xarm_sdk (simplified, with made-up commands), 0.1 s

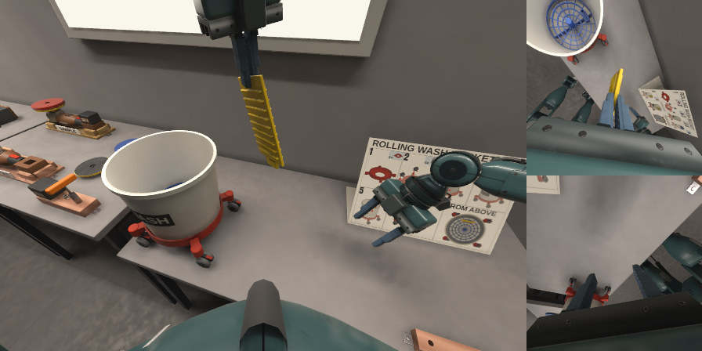R 384 -257 213, -1 43 -90, -95 -29 -13, 64. L 481 24 527, 14 -9 -99, 49 -86 15, 5. Base. Head 0 42. Camera 113 0 630, 74 0 -67, 0 -100 0
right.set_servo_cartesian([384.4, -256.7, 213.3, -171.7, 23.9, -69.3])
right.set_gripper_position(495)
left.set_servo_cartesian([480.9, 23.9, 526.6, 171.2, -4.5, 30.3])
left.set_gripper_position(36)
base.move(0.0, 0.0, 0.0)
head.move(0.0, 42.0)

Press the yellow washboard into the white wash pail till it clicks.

right.set_servo_cartesian([378.9, -285.7, 204.8, -168.8, 16.7, -62.3])
left.set_servo_cartesian([501.8, 61.1, 526.6, 173.7, -6.2, 37.6])
left.set_gripper_position(0)
head.move(0.0, 41.9)
